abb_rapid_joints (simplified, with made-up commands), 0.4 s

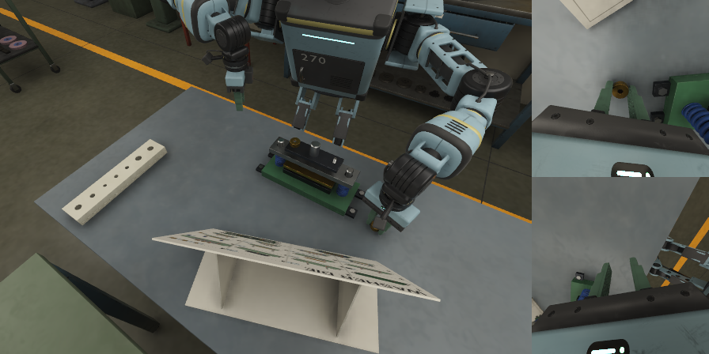R joints 151 43 -112 116 -69 81 137, 446 -189 132, 0 0 -100, -94 -33 0, 33. L joints 122 34 -101 63 -83 83 0, 645 293 17, 0 0 -100, -48 -88 0, 27. Torso joints 377. Base. Camera 1053 163 650, -56 -25 -79, -39 92 -2
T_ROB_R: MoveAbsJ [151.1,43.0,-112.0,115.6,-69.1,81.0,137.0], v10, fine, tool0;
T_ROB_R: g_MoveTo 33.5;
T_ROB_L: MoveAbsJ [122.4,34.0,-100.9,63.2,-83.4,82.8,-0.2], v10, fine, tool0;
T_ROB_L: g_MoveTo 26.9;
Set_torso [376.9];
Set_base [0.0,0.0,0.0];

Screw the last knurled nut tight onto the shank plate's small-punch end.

T_ROB_L: MoveAbsJ [126.7,34.1,-99.4,63.6,-82.1,87.9,1.1], v150, fine, tool0;
T_ROB_L: g_MoveTo 0.0;
Set_base [0.1,0.0,0.0];
